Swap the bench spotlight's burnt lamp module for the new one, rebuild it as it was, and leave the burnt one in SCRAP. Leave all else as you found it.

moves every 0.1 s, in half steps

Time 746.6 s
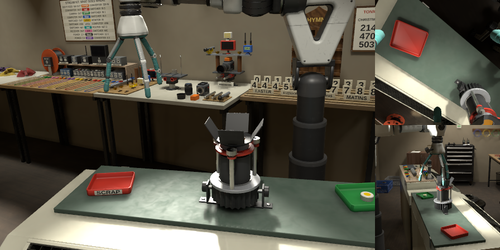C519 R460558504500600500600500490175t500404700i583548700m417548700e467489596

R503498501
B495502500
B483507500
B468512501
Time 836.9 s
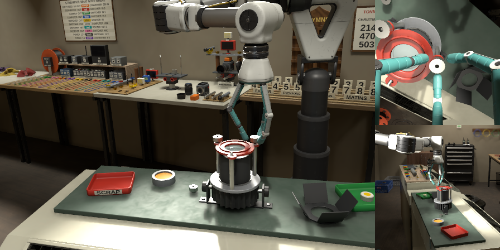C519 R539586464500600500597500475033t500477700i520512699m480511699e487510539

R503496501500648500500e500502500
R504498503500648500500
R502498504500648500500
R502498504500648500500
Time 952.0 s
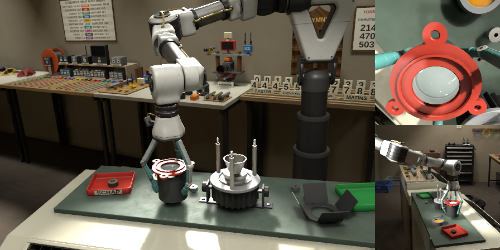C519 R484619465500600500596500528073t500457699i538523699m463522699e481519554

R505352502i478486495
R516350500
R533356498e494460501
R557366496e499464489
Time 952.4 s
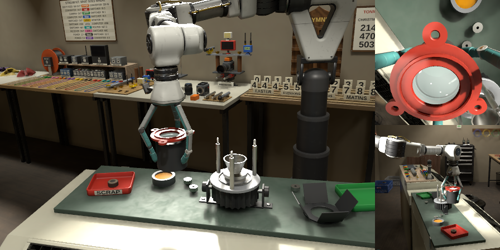C519 R485593464500600499596500528073t500457699i538523699m463522699e479512557

R584380495e503468480
R605396492
R619408492
R627420490
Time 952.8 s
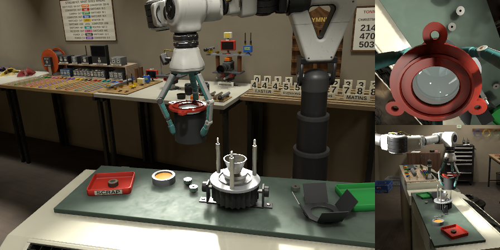C519 R500576463500600499596500528073t500457699i538523699m463522699e480507553

R628432489
R627470490
R614512492
R579566495i479485495m520487495
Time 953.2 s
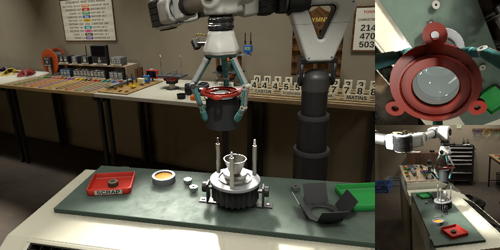C519 R520570461499600500596501528073t500457699i538523699m463522699e484508544

R543598499e510534490
R514600501
R504578503
R502544504
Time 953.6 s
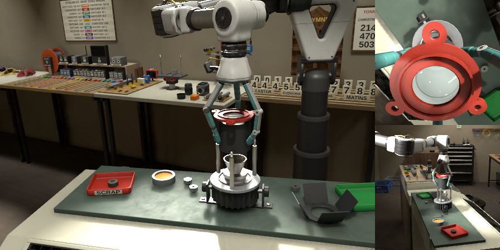C519 R526584460500600500596500528073t500457699i538522699m464522699e485513543

R504518503
hold
hold
hold
hold
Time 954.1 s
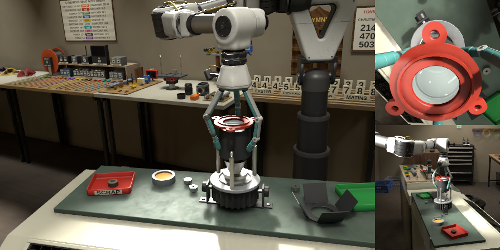C519 R526588460500600500596500528073t500457699i538522699m464522699e485514543

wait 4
R505506504
R506520503
R506542503
R504556503
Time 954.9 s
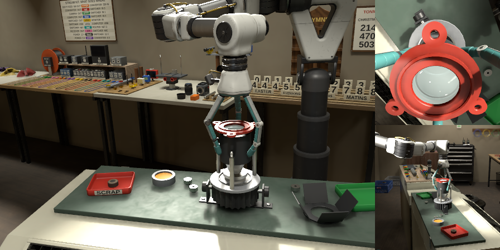C519 R526593460500600500596500528073t500457699i538522699m464522699e486515543

R502554504
R502544504
R502530504
R504524503
